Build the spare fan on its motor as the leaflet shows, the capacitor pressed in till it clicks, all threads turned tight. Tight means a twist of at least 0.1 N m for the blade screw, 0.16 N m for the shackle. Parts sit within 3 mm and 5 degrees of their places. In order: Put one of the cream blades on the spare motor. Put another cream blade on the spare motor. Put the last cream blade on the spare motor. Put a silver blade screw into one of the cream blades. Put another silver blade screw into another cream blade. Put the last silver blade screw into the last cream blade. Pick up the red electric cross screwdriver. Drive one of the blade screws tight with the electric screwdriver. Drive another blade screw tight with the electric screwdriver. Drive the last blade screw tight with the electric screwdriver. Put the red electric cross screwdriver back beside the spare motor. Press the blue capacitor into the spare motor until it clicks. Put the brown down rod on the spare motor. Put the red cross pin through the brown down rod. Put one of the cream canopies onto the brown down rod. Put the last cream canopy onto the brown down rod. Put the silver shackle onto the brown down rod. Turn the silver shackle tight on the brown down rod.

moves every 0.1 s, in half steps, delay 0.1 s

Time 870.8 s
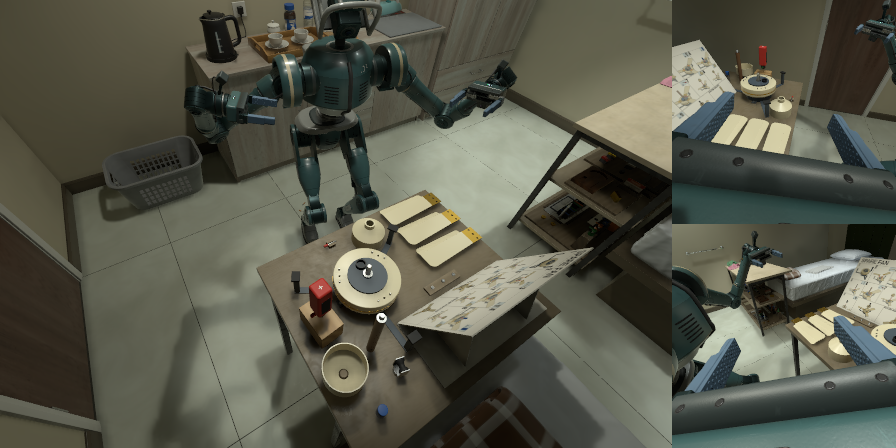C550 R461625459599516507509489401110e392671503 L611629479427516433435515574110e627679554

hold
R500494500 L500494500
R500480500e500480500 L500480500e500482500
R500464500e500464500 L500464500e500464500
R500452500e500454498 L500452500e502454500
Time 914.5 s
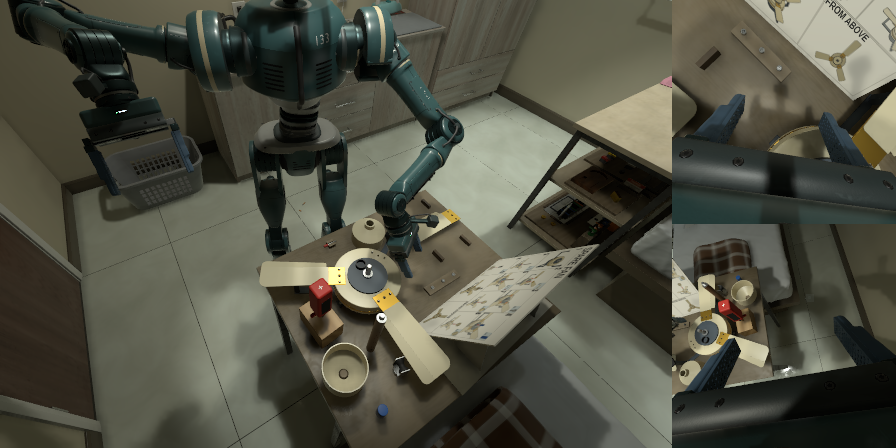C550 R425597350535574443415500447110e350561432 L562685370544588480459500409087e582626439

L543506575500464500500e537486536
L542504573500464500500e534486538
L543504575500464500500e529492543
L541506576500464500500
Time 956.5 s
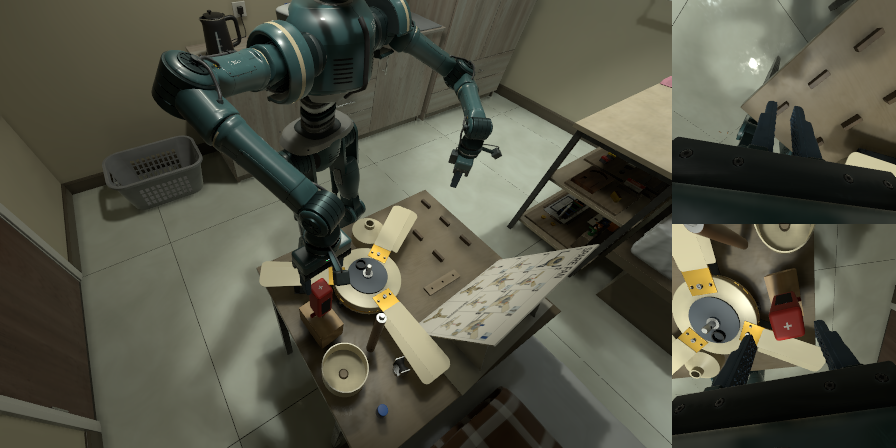C550 R497653335500600500421500439068e441563372 L608680446500600500460500408017e612620521

hold
R500510498502502500500
R499524496
R497542496504502499500
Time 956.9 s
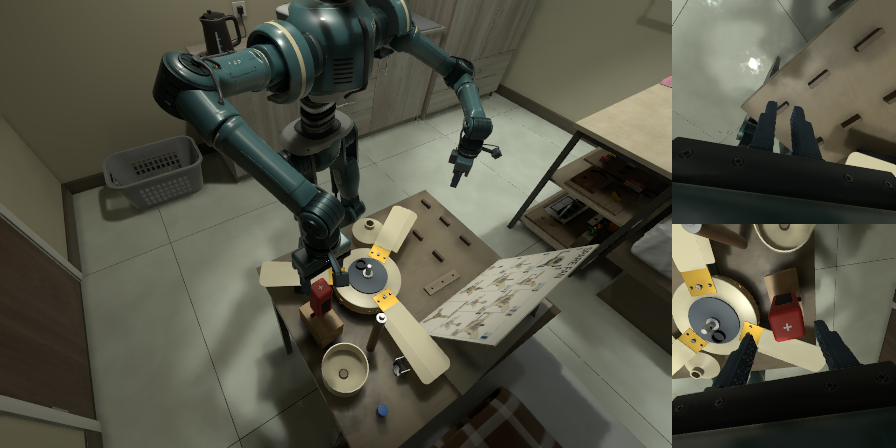C550 R497655335500600501420501439068e442564371 L608680446500600500460500408017e612620521

R497554496
R500562498502500500500
R502562500
R500554500e533510490
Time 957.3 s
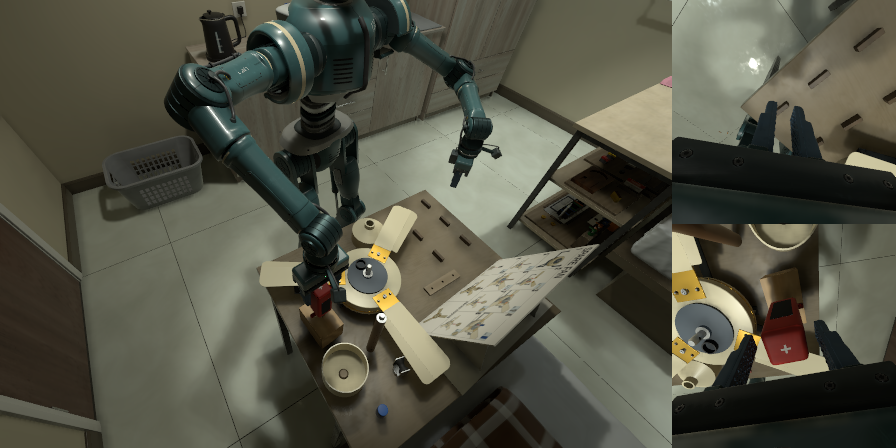C550 R496668334500600503420502440068e447568369 L608680446500600500460500408017e612620521

R500542502
R502526500500500500500
R500516500e514500497
R500508500
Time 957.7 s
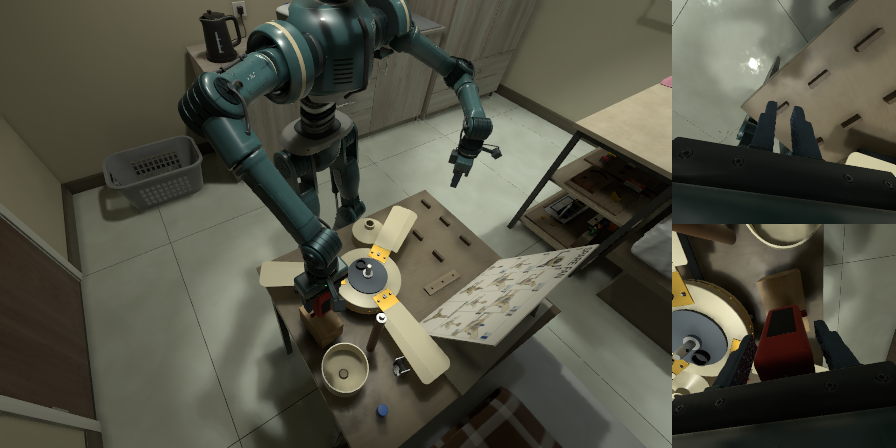C550 R496674334500600503420502440068e451569368 L608680446500600500460500408017e612620521

hold
hold
R500498500500500500460
R500498500500500500460
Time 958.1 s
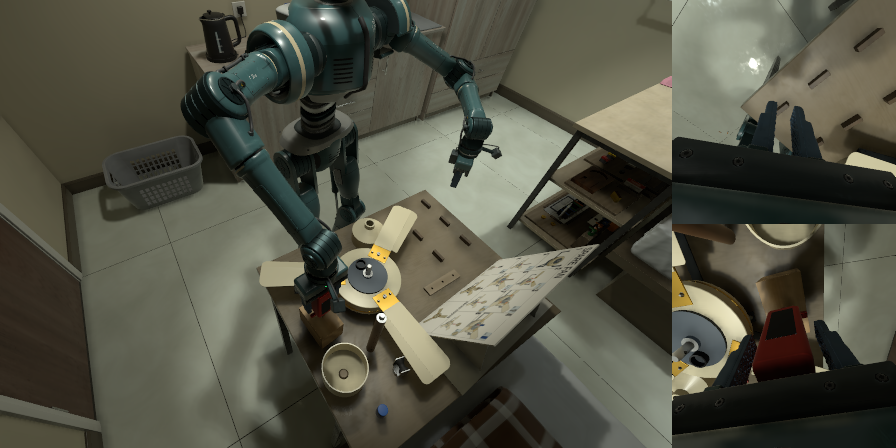C550 R496675334500600503420502440068e453569367 L608680446500600500460500408017e612620521

R500500500500500500460
R500500500500500500460
R500500500500500500460
R502500500500500500490
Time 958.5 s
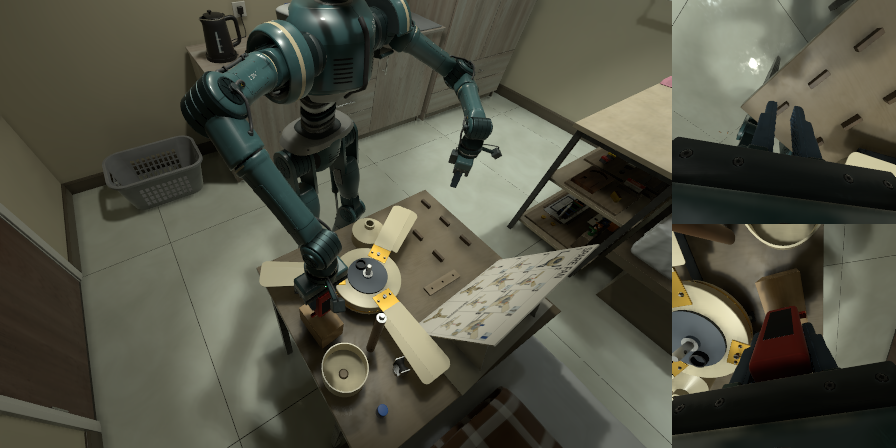C550 R496675334500600503420502440042e452569368 L608680446500600500460500408017e612620521

R502500502500500500490
R502500502500500498490
hold
hold
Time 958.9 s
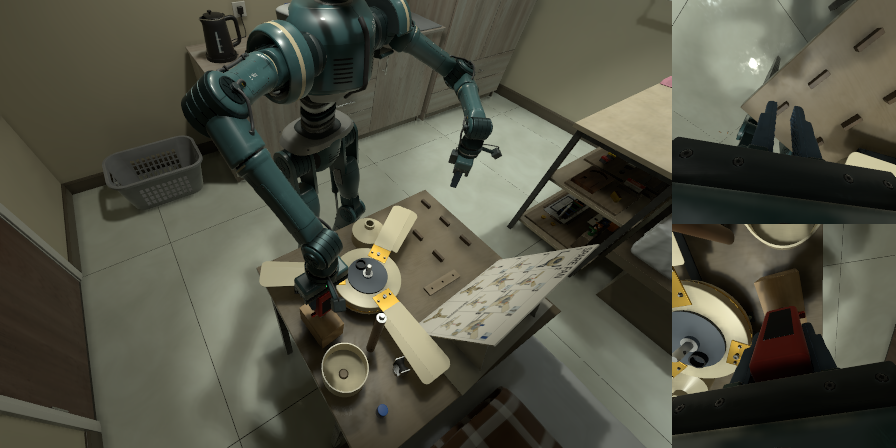C550 R496675334500600502420501440042e453569368 L608680446500600500460500408017e612620521

hold
hold
R500484500
R500466500
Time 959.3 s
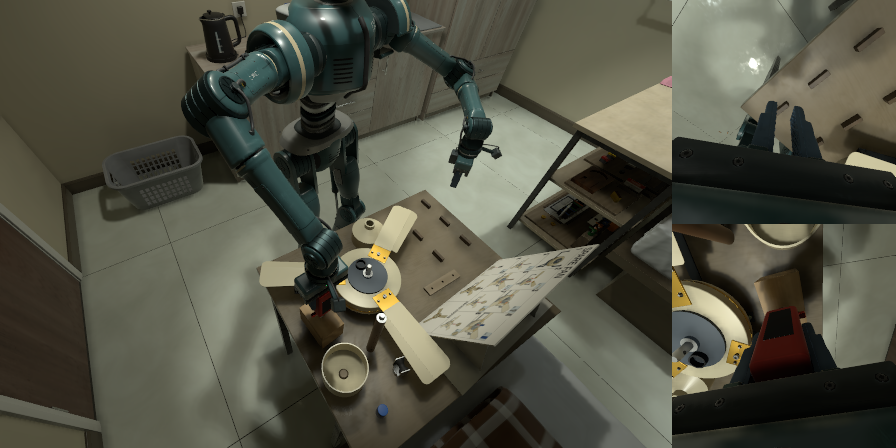C550 R496675334500600502420501440042e453569368 L608680446500600500460500408017e612620521

R500444498
R500426498
R500418502
R504420509
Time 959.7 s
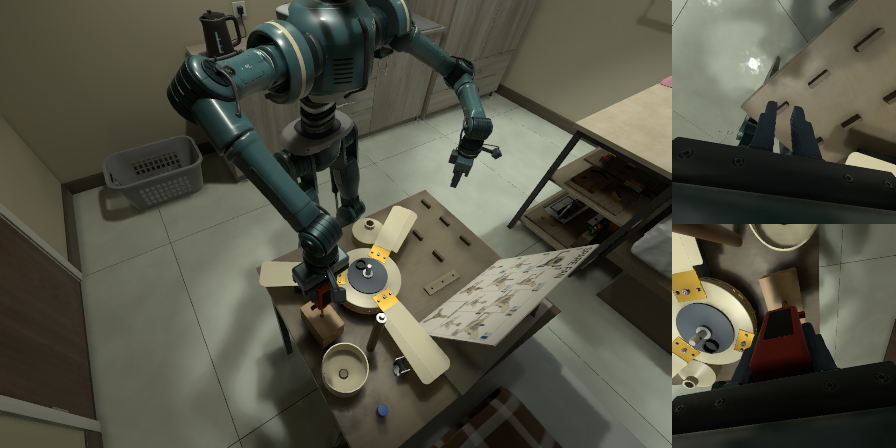C550 R496660334501600503420502440042e447562371 L608680446500600500460500408017e612620521

R512424530
R522426551498500502500
R529430570e484462521
R533432579498500500500
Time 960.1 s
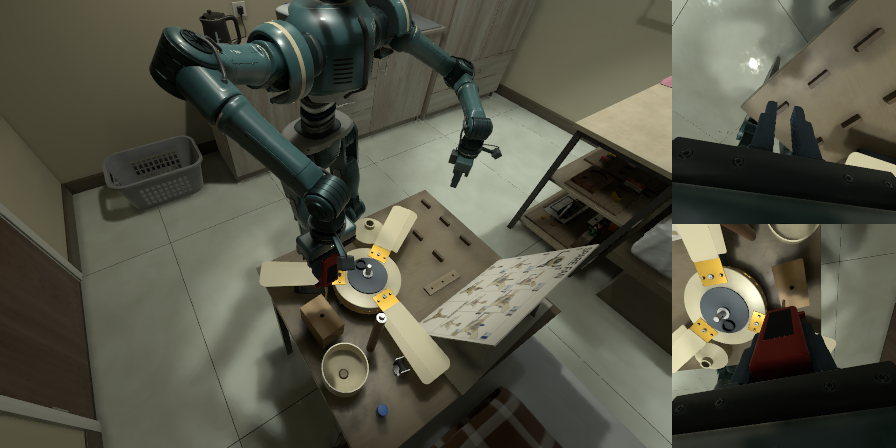C550 R501644344500600502420501440042e442554375 L608680446500600500460500408017e612620521

R534436583
R533440579498498500500
R528452562
R521464545
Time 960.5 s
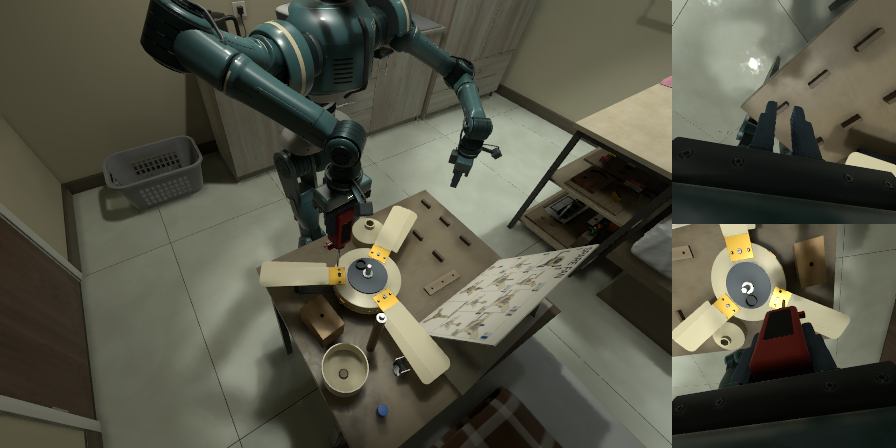C550 R507633359500600500421500439042e441547379 L608680446500600500460500408017e612620521

R510480522
hold
R500500500
hold
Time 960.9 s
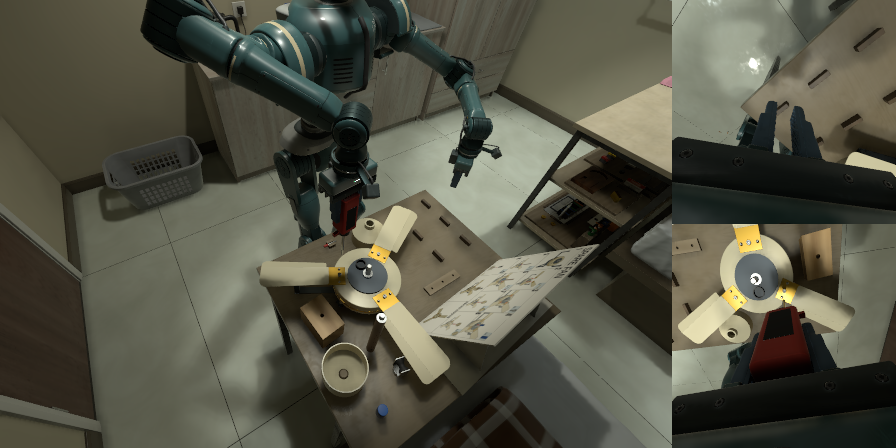C550 R509629363500600500421500439042e442544381 L608680446500600500460500408017e612620521

hold
hold
R500502500 L500504500
R500514500e498516500 L500518500e500518500
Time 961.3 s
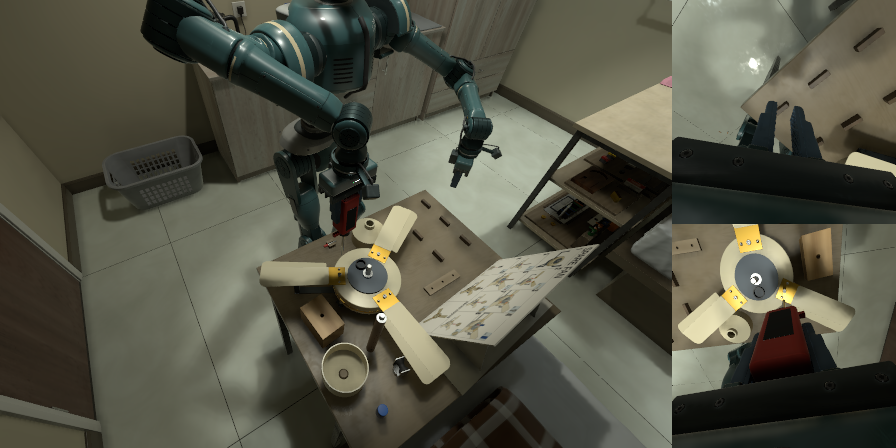C550 R509630363500600500421500439042e442544381 L608681446500600500461500408017e612620521

R500532500e498534500 L500534500e500534500
R500546502e500544500 L500546500e500544500
R500548500e502544500 L500550500e498546500
R500544500e500542500 L500548500e498544500
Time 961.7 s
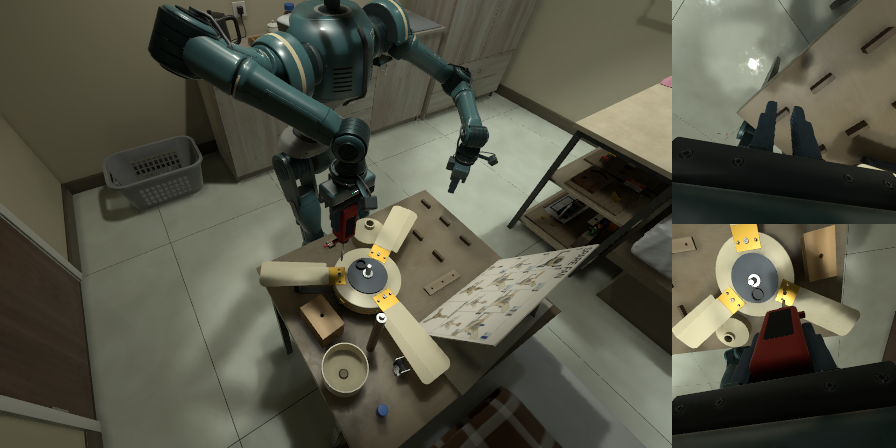C550 R509639363500600500421500439042e442553380 L608690446500600500460500408017e612628521

R500540500e500540500 L500542500e500542500
R500534500e498540502 L500536500e502538502
R500522500e495536505 L500524500e502534502
R500506502
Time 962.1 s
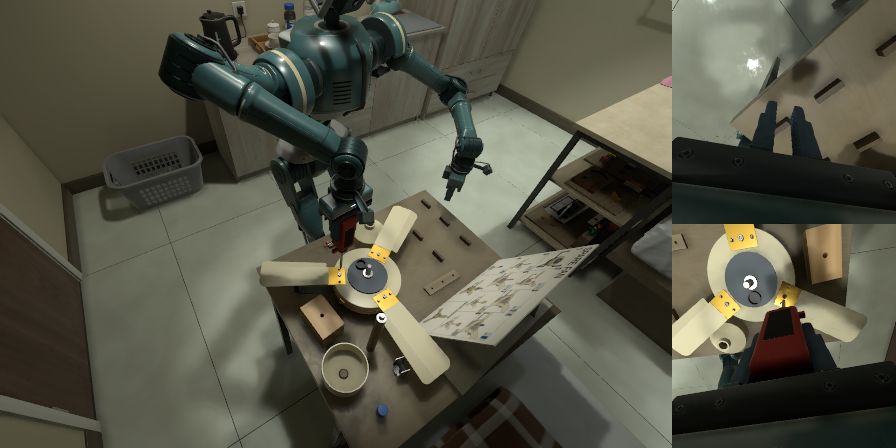C550 R508647363500600500421500439042e442559380 L608698446500600500460500408017e612635521

hold
hold
hold
hold
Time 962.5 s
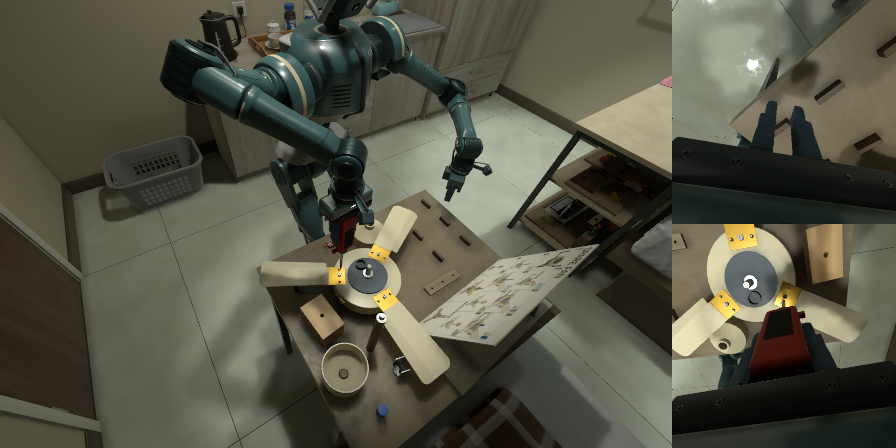C550 R509647363500600500421500439042e442562381 L608698446500600500461500408017e612637521

R500504498
R500508498
R500512498
R500514498
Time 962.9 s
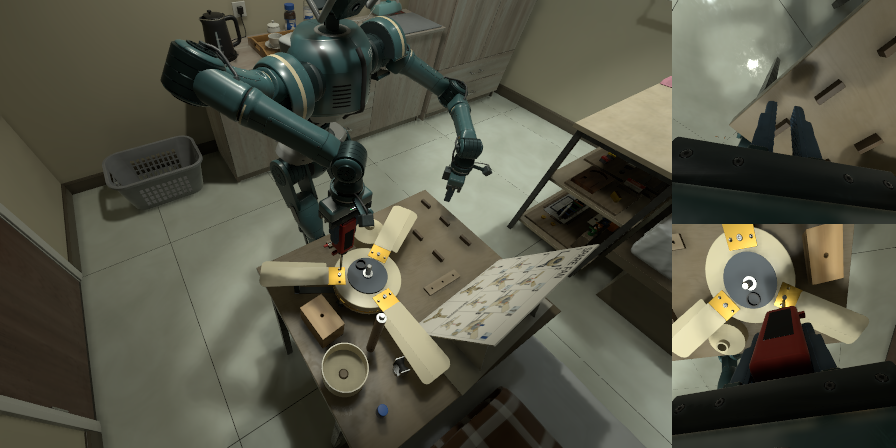C550 R509648363500600500421500439042e442562380 L608698446500600500460500408017e612637521

R498514498
R500510498
R500504500498500500500
R500498500
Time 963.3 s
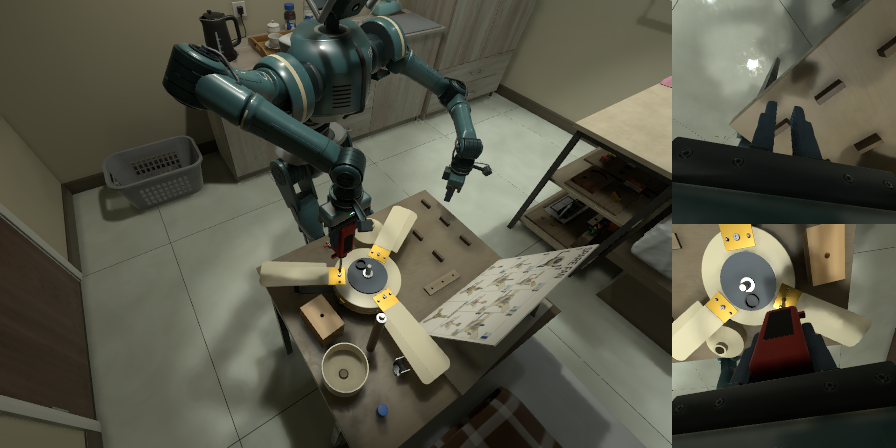C550 R508651362500600500421500439042e443563380 L608698446500600500460500408017e612637521

hold
hold
R500498502
hold
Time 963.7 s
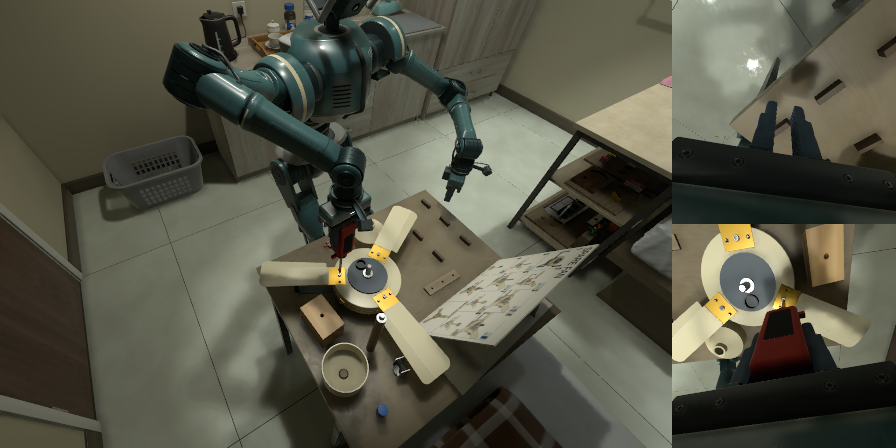C550 R508651363500600500421500439042e443563380 L608698446500600500460500408017e612637521

hold
hold
R500500500
R500506500
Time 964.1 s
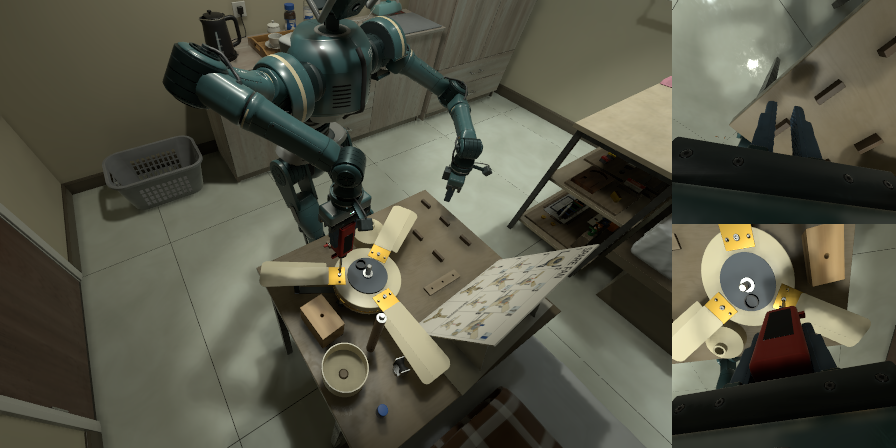C550 R508651363500600500421500439042e443562380 L608698446500600500460500408017e612637521

R500512500
R500514502
R500512500500500500500
R500514500
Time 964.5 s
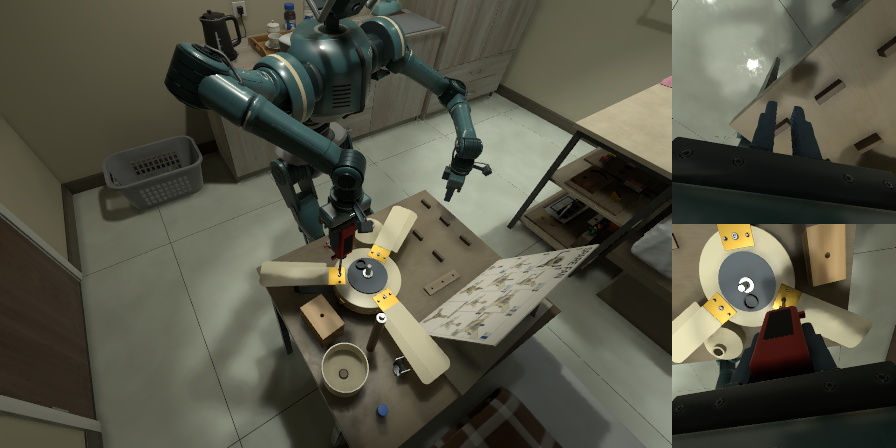C550 R508653363499600500421499439042e444563379 L608698446500600500460500408017e612637521

R498516498
R498518498
hold
hold
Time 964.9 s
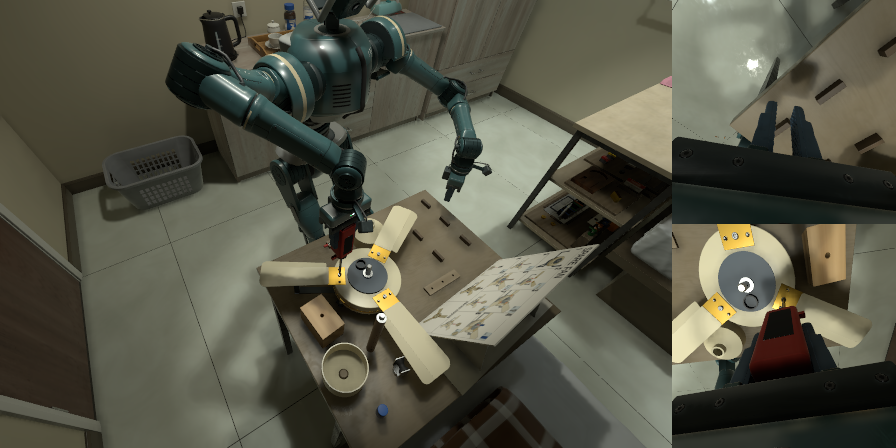C550 R508653363499600500421499439042e444563379 L608698446500600500460500408017e612637521

hold
R498518500
hold
hold
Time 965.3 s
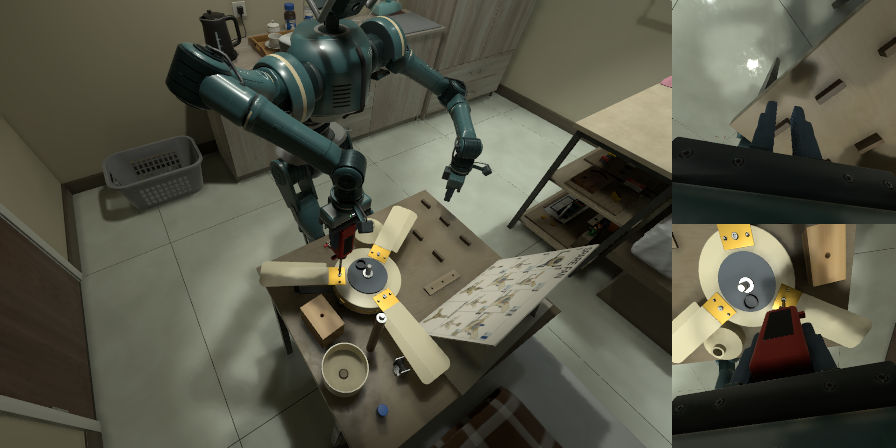C550 R508653363499600499421499439042e444563379 L608698446500600500460500408017e612637521

R498518498
hold
hold
hold
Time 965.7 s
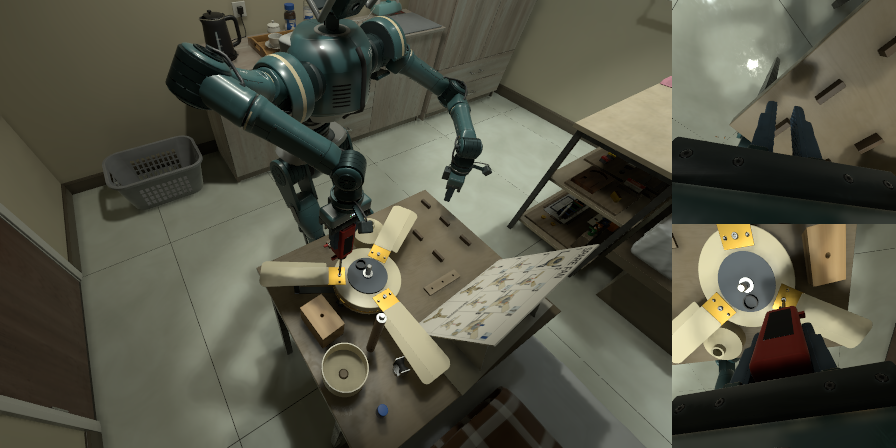C550 R508653363499600500421499439042e444563379 L608698446500600500460500408017e612637521

R498518498
hold
hold
R500518500
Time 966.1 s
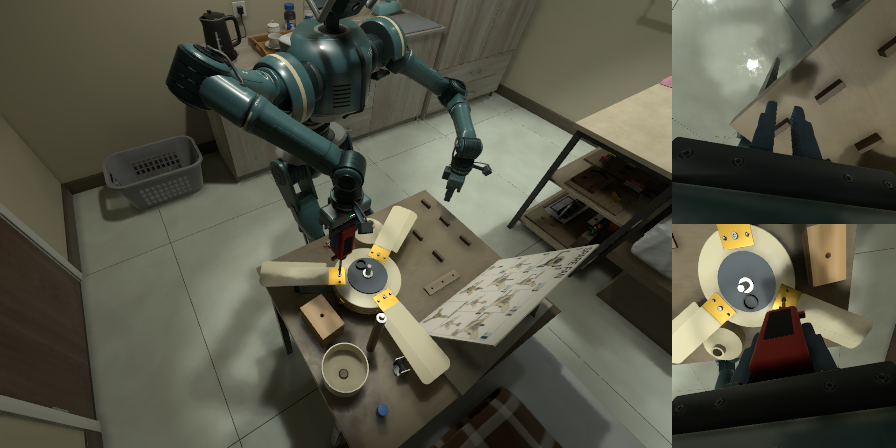C550 R508654363499600500421499439042e444563379 L608698446500600500460500408017e612637521

hold
R498518498
R498518498
hold
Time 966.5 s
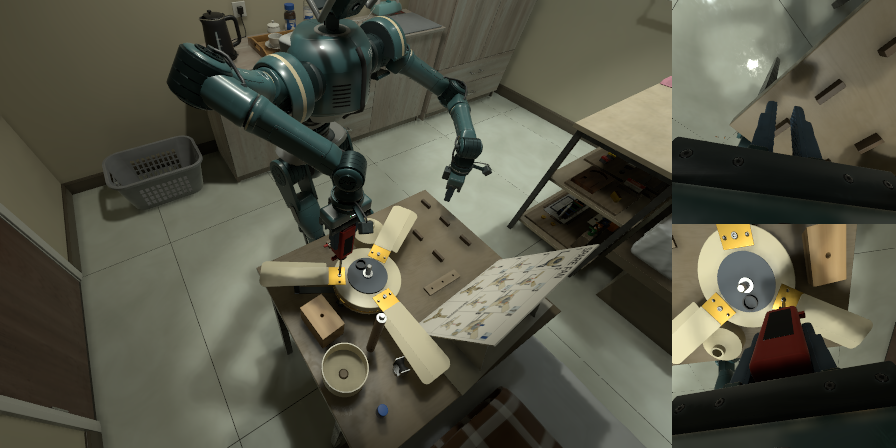C550 R508654363499600500421499439042e445563379 L608698446500600500460500408017e612637521

hold
R498518498
hold
R498518498
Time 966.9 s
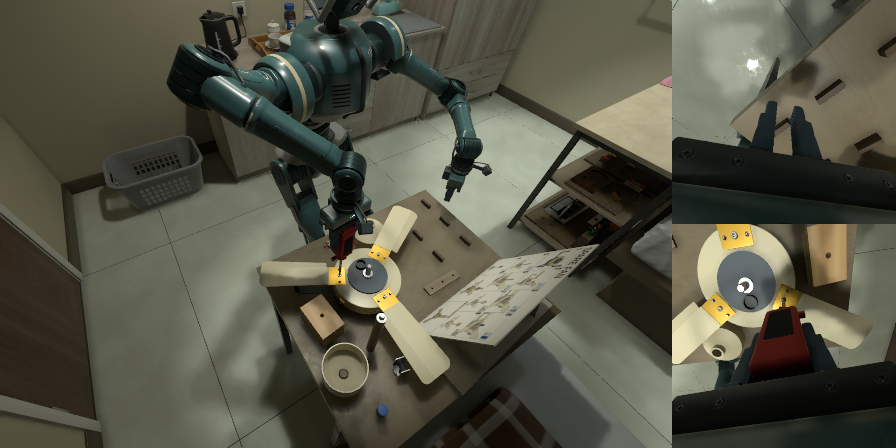C550 R508654363499600500421499438042e445563379 L608698446500600500460500408017e612637521

hold
hold
R498520498
hold
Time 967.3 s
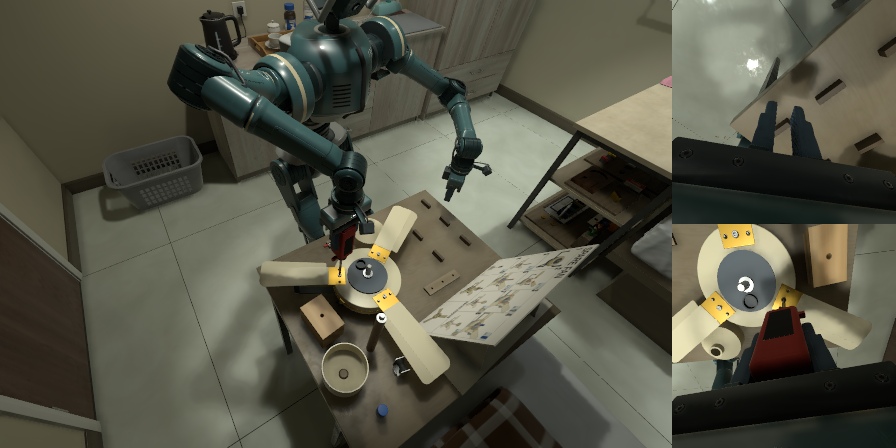C550 R509654363499600500422499437042e445563379 L608698446500600500460500408017e612637521

R498520498
hold
R498518498
hold
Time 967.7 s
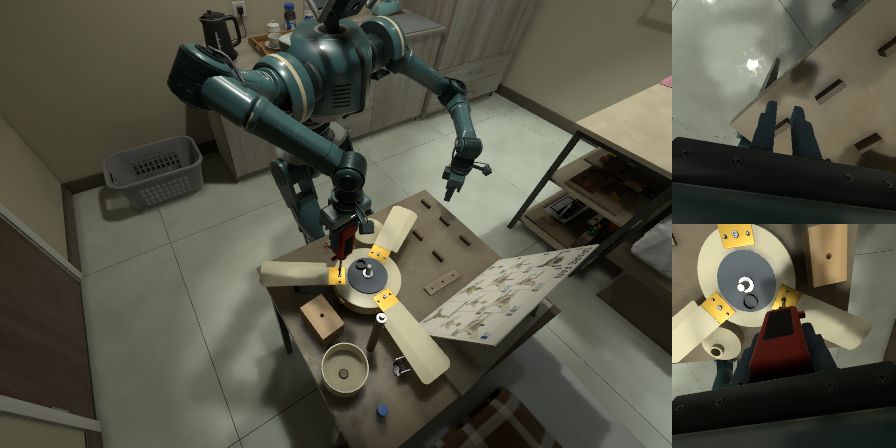C550 R508654363499600500422499437042e445563379 L608698446500600500460500408017e612637521

hold
hold
R498506498
R498492500
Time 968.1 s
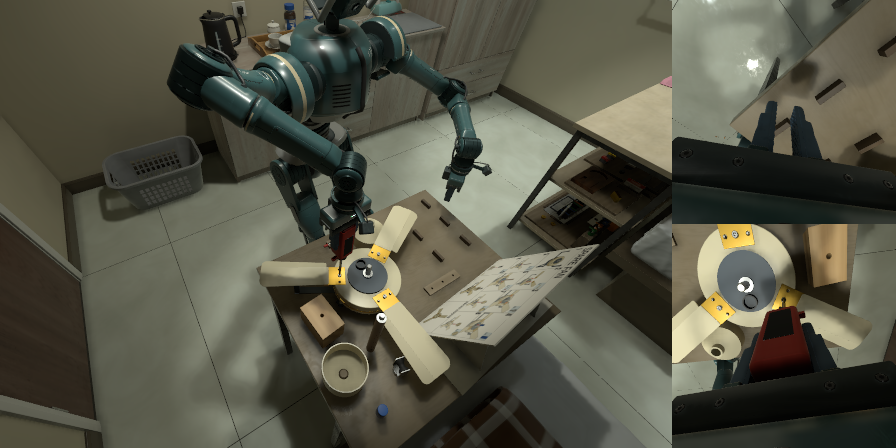C550 R508654363499600500422499437042e445563379 L608698446500600500460500408017e612637521

R505472505
R519454513
R542446527
R569440542502504498500
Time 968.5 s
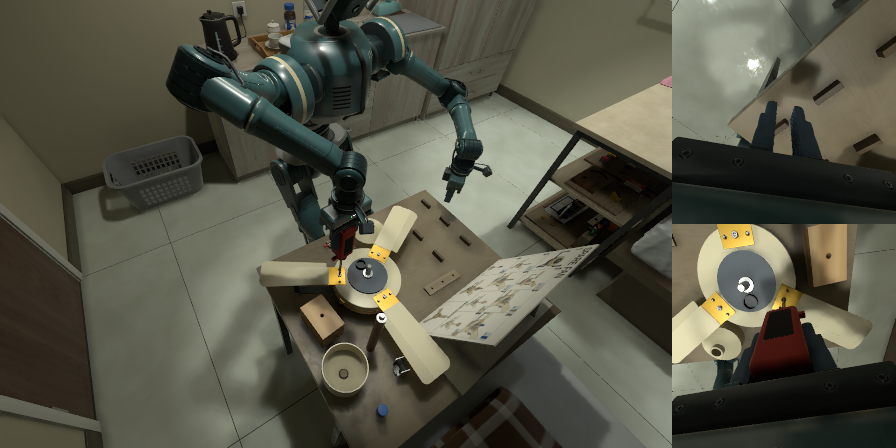C550 R511652364497600499422497438042e448560380 L607698445500600501460501408017e612637521

R583454552503504493500e553484498
R578498546502504498500e560512483
R577506542e561522478
R574502545e559524481
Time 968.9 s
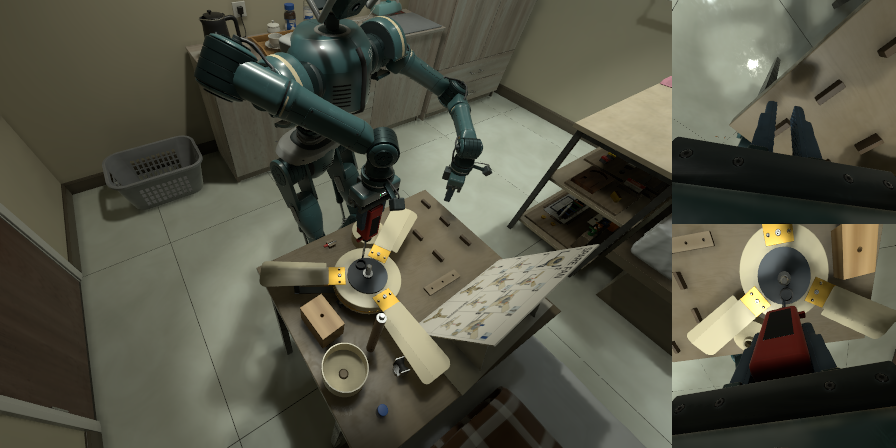C550 R526647373499600500420500440042e457559379 L608698446500600500460500408017e612637521

R558498538e546522485
R539500523502502498500e530520488
R518500511e513512493
hold
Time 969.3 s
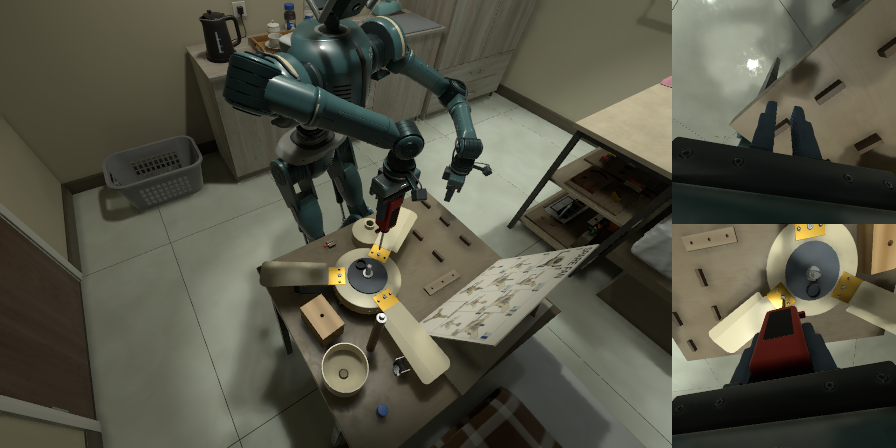C550 R537647380500600501419500441042e468564375 L608698446500600500460500408017e612637521

hold
hold
R500502498500498500500
R500506498
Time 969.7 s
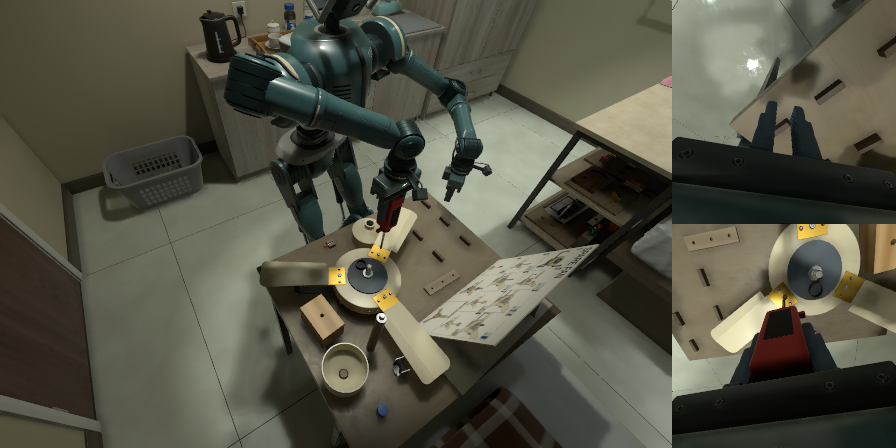C550 R537647380500600501419500441042e468564375 L608698446500600500460500408017e612637521

R500512500500498500500
R498514500498496500500
R498512500
R498508500
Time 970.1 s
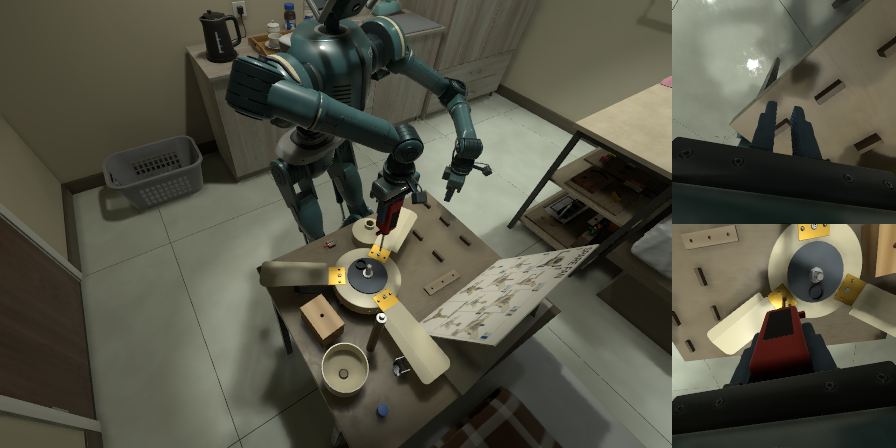C550 R537650380500600500421500439042e468565375 L608698446500600500460500408017e612637521

R500504500
R500500500
hold
hold
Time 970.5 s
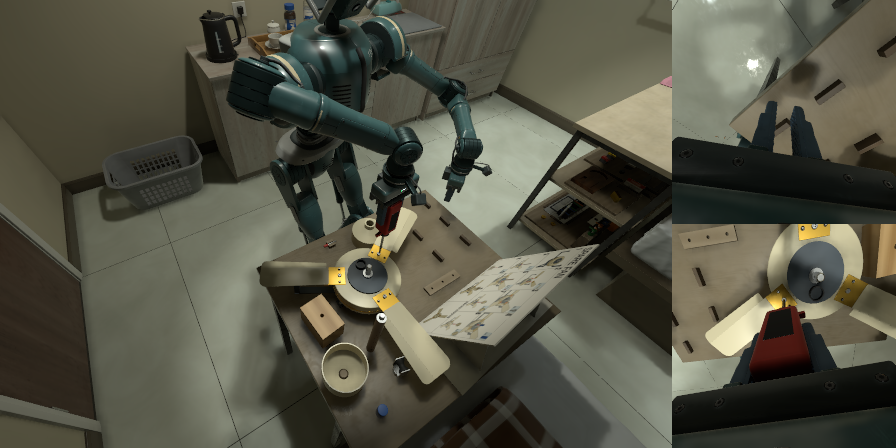C550 R537651380500600500421500439042e469565375 L608698446500600500460500408017e612637521

R498498502
hold
R498498502
hold
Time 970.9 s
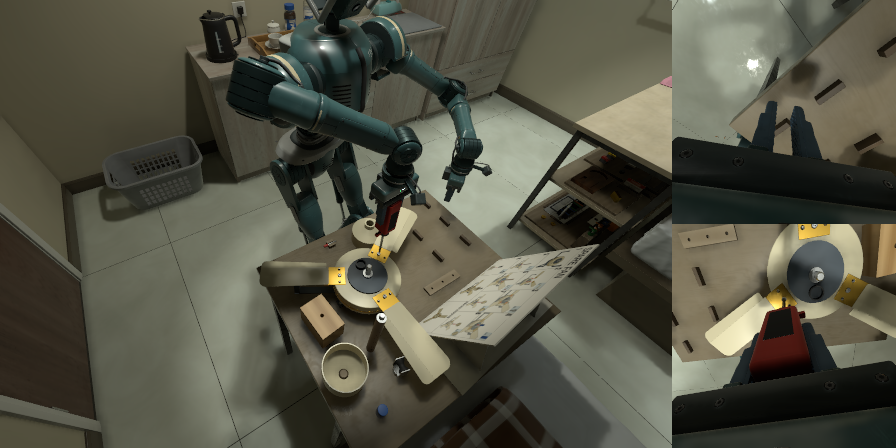C550 R537651380500600500421500439042e468565375 L608698446500600500460500408017e612637521

hold
hold
R500500500
R500506500
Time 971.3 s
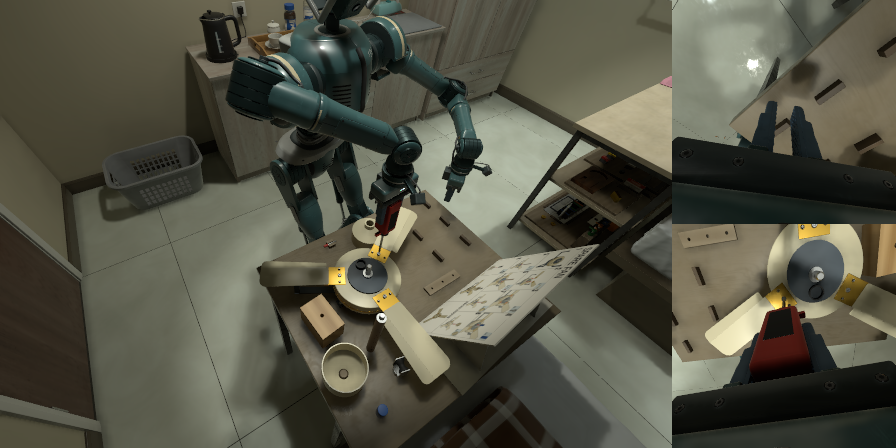C550 R537651380500600500421500439042e468565375 L608698446500600500460500408017e612637521

R500512500
R500512500
R500512500
R500514500
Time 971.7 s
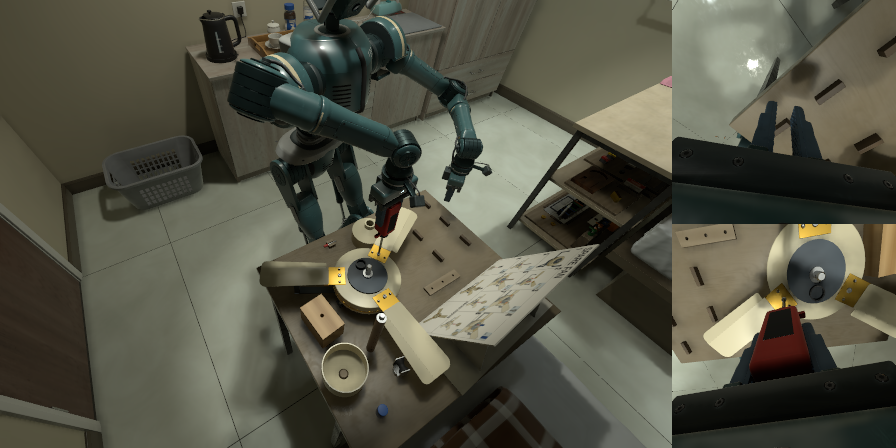C550 R537653380500600500421500439042e469565374 L608698446500600500460500408017e612637521

R500516500
R500518498502500500500
hold
hold
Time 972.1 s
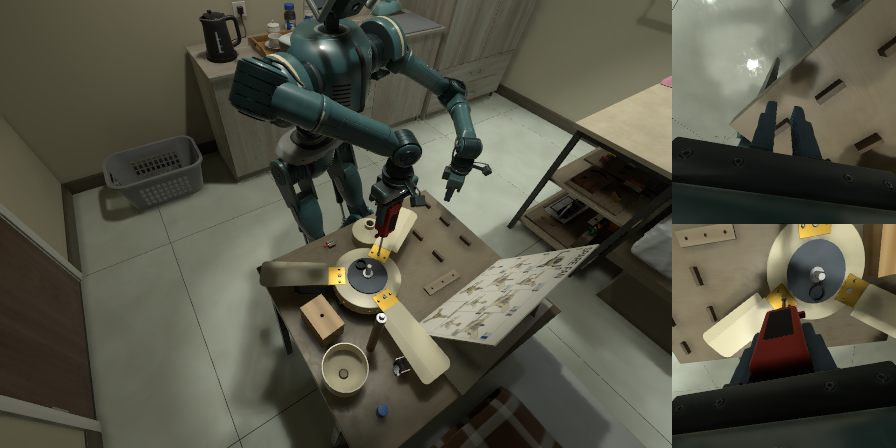C550 R537653380499600500421499439042e470565374 L608698446500600500460500408017e612637521

hold
R498518500
hold
hold
